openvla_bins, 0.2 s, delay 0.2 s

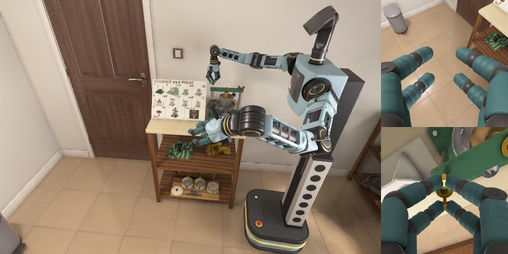R 166 -337 1615, 0 83 56, 82 31 -47, 0, tips 18 -7 129, 19 7 129, -19 7 129, -19 -7 129. L 25 21 741, -62 16 77, 66 -43 62, 25, tips 19 20 131, 19 -21 131, -19 -21 131, -19 20 131. Base. Camera 907, 0 -83 -56

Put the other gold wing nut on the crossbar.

128 131 128 126 127 129 0 128 128 128 128 128 128 128 128 128 128 128 128 128 128 128 128 128 128 56 128 128 128 128 128 128 128 128 128 128 128 128 128 128 128
